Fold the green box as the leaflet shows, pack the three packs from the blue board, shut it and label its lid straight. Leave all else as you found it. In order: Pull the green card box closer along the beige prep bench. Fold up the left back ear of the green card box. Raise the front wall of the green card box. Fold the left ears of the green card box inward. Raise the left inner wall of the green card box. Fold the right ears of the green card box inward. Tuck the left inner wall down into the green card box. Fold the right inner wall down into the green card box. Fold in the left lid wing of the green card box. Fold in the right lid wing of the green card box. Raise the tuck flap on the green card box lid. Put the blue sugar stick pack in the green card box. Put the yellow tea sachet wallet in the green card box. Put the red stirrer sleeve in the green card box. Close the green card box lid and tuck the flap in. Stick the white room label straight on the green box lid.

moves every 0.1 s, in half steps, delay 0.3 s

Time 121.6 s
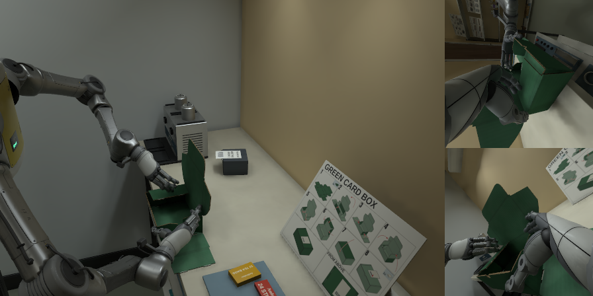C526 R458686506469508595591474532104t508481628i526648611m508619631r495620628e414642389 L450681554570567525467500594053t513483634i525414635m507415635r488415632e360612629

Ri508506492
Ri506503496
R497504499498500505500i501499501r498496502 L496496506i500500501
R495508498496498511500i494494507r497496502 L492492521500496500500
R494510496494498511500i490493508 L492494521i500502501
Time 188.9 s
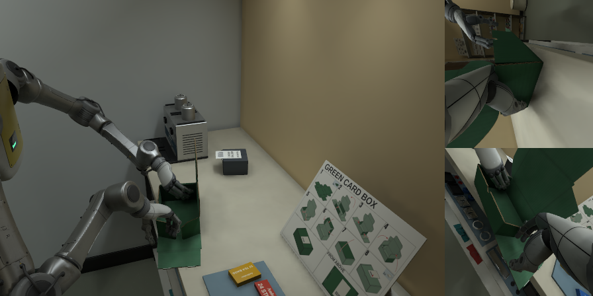C526 R450691487505600497569499572053t513517634i525585635m507585635r488585631e397654389 L464699562577563510488500599007t517461634i524438634m506436635r488434632e355632620

R501498491
hold
hold
R507502501498494496500 Lt501493498i499504499
R513504501497486493500
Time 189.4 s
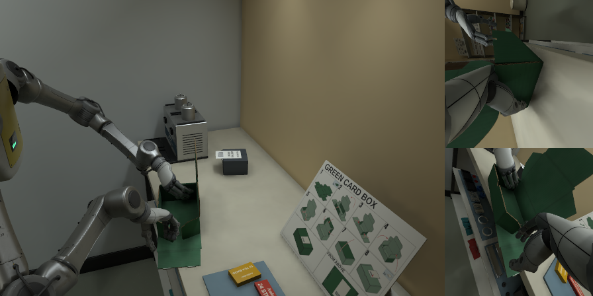C526 R450690482509599494558499581053t513517634i524585635m507585635r488585631e399649383 L464699562577563510488500599007t517461634i525439633m506436635r488434632e355632620

R522506499497478488500
R528506499496470485500
R532506499495468483500 Li499505498
R532508499495466483500 Lt501492498
R532508497495466483500
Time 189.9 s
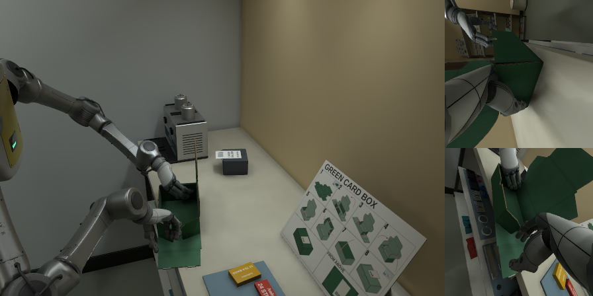C526 R454691482516598494548498588053t513517634i524585635m507585635r488585631e403645381 L464699562577563510488500599007t517460634i524439634m506436635r488434632e355632620

R532508497495466483500
R532508497496468485500 Li499505498
R531506502496468485500
R522506525496474486500 Lt502492497
R510506553496482491500
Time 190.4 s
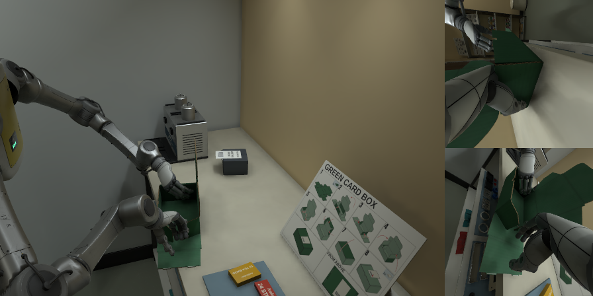C526 R463693481534594496518497598053t513517634i524585635m507585635r488585631e411637378 L464699562577563510488499599007t517460634i524439634m506436635r488434632e355632620

R491504576 Lt502491497i500506498
R479502583
R488500584502500499500
R508498575
R523500553
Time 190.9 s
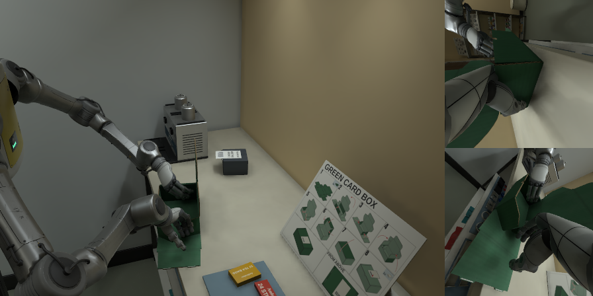C526 R466695493542591500501500600053t513517634i524585635m507585635r488585631e417640389 L464699562577563510488500599006t517460634i524439634m506436635r488434632e355632620

R529500531r500501500
R519498514r500502500
R503498501 Lt502490498
R486498487
R471500469r500502501 Lt502490497i499507497
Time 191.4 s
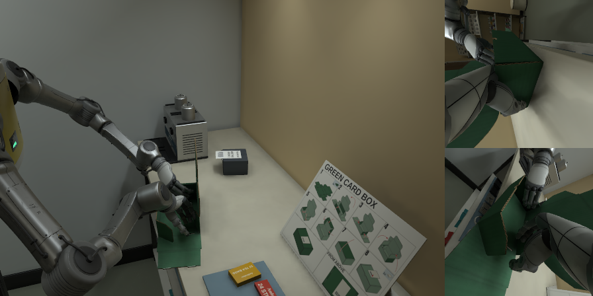C526 R469695508542591500501499600053t513517634i524585635m507585635r489584631e422642401 L464699563577563510488500599007t517460634i524439634m506436635r488434632e355632620

R470500441
R480500419
R491498413500506504500r500499500 Lt502490497
R492496421501514508500 Li498507497
R488492446503524512500
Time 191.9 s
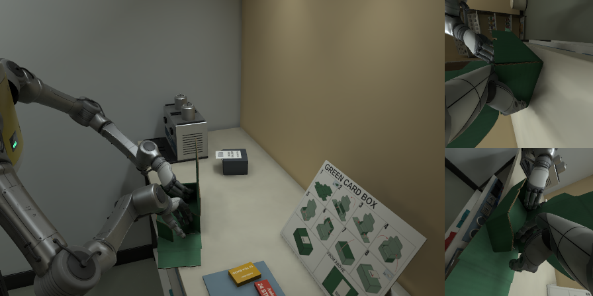C526 R465695499543591501501499600053t513517634i524585635m507585635r489587632e416641389 L464699563577563510488500599006t517460634i525439634m506436635r488434632e355632620

R482492473504530514500
R479492487504534515500 Lt502489496
R479492487504534515500
R480492485504534515500 Li500508497
R480494485504534514500
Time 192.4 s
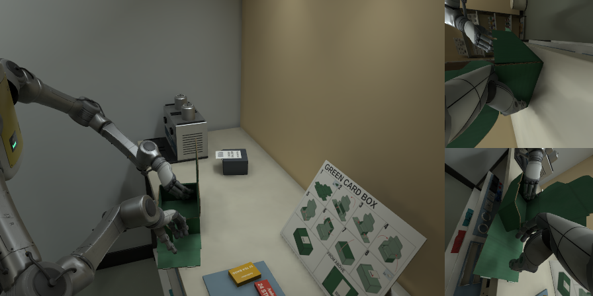C526 R461693483534594496520497598053t513517634i524585635m507585635r489586632e407641380 L464699562577563510488499599006t517460634i523439633m506436635r488434632e355632620

R479492487504534515500
R479492487504534515500
R477494492504532514500
R473498498506532513500
R472500510507530510500
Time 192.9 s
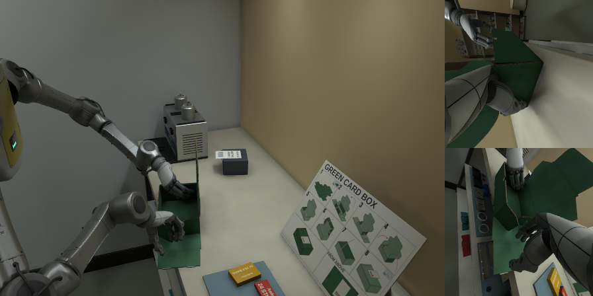C526 R455691479517598493550497587053t513517634i524585635m507585635r489586632e399647381 L464699562577563510488499599006t517460634i524439633m506436635r488434632e355632619

R470504515508528509500 Li499509497
R471506519508528508500
R472506521508528508500
R487504536505522507500
R506502554504514505500e515526561 Li498509496
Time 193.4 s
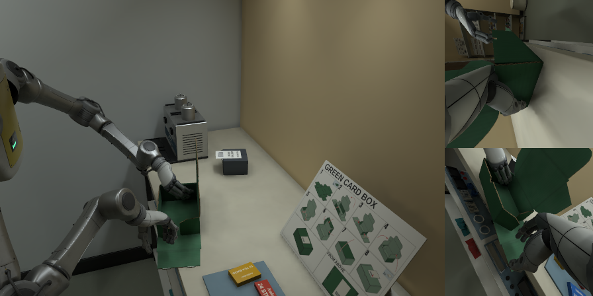C526 R447691480505600497572499569053t513517634i524585635m507585635r489586632e389656387 L464699562577563510488500599006t517460634i525439634m506436635r488434632e355632619

R516500573e535520572
R516500582500502500500e536518578 Lt502488496
R494500581
R472498571i501500500
R460498550
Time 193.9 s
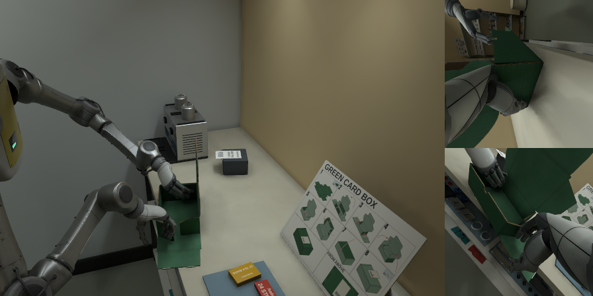C526 R446692494500600500581500558053t513517634i524585635m507585635r489586632e391663404 L464699562577563510488500599006t517460634i524439633m506436635r488434632e355632620

R464498528
R477500512
R494500502
R518500490 Li499510496
R535500476
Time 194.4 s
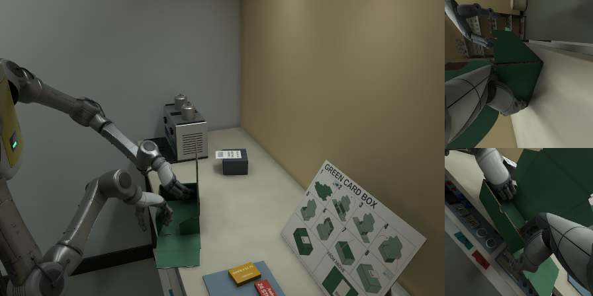C526 R440692508501600500582499558053t513517634i525586636m507585635r489586632e389667414 L464699562577563509488500599006t517459634i524439634m506436635r488434632e355633619

R543500453
R542500436500498500500i500499500 Li498511496
R523496431496488495500e513470429
R503492436491478489500
R491490443487472486500
